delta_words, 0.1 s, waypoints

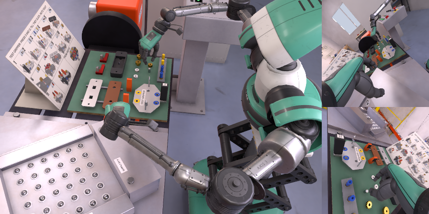R 9 858 1096, 0 100 -1, -76 -1 -65, 12, tips 15 28 124, 15 66 126, 7 43 73, -10 40 66, -22 40 59. L -67 772 637, -1 98 21, 2 21 -98, 67, tips 15 -6 125, 24 -88 126, 6 -88 125, -10 -40 66, -21 -39 59. Base. Camera 951, 5 73 68, 100 -7 0

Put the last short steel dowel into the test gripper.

R right 1 down 30 away 12 tipaway 1 ccw 2 close 1t499501500i500500500m500501501r500500500l501500500 L right 0 tipright 1 close 1t500500500i500500500m500500500r500500500l500500499 B500500500
